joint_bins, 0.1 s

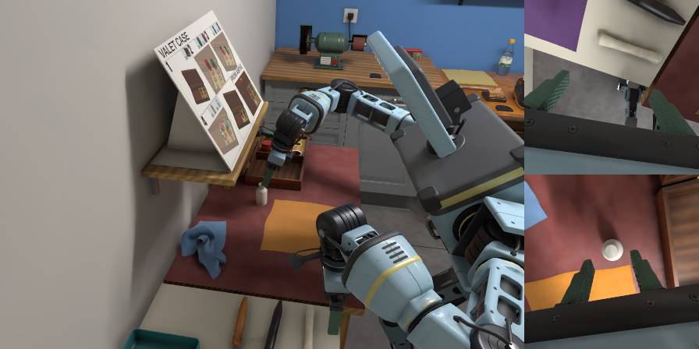R joints 136 44 -97 106 -99 83 -111, 575 -217 100, 33 -4 -94, -11 -99 0, 50. L joints 135 69 -85 123 103 -102 56, 417 322 130, -1 1 -100, 0 -100 -1, 110. Torso joints 307. Base. Camera 536 939 818, 4 -85 -52, -100 -6 2

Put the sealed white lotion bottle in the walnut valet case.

126 128 127 127 126 127 128 149 128 128 128 128 128 128 128 255 128 128 128 128
